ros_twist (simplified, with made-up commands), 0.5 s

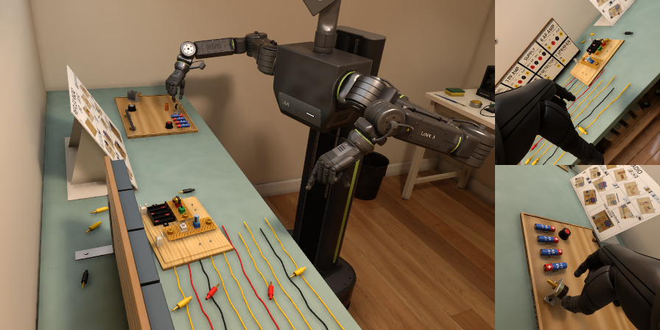R 254 -567 73, 0 0 -100, 90 43 0, 21, tips 12 16 105, 13 63 105, 5 37 63, -8 34 56, -18 33 50. L 378 360 182, 0 0 -100, -91 42 0, 60, tips 13 11 103, 13 -88 104, 5 -36 62, -9 -33 56, -18 -33 51. Base. Camera 1073 869 679, -57 -66 -48, -78 62 8

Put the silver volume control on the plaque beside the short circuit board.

right_twist: {linear: {x: -0.003, y: 0.002, z: -0.055}, angular: {x: 0.00, y: 0.00, z: -0.02}}
right_gripper: {position: 0.021}
right_thumb: {thumb_x: 0.000, thumb_y: 0.000, thumb_z: 0.000}
right_index: {index_x: 0.000, index_y: 0.000, index_z: 0.000}
right_middle: {middle_x: 0.000, middle_y: 0.000, middle_z: 0.000}
right_ring: {ring_x: 0.000, ring_y: 0.000, ring_z: 0.000}
right_little: {little_x: 0.000, little_y: 0.000, little_z: 0.000}
left_twist: {linear: {x: 0.000, y: 0.000, z: 0.000}, angular: {x: 0.00, y: 0.00, z: 0.00}}
left_gripper: {position: 0.060}
left_thumb: {thumb_x: 0.000, thumb_y: 0.000, thumb_z: 0.000}
left_index: {index_x: 0.000, index_y: 0.000, index_z: 0.000}
left_middle: {middle_x: 0.000, middle_y: 0.000, middle_z: 0.000}
left_ring: {ring_x: 0.000, ring_y: 0.000, ring_z: 0.000}
left_little: {little_x: 0.000, little_y: 0.000, little_z: 0.000}
cmd_vel: {linear: {x: 0.000, y: 0.000}, angular: {z: 0.000}}
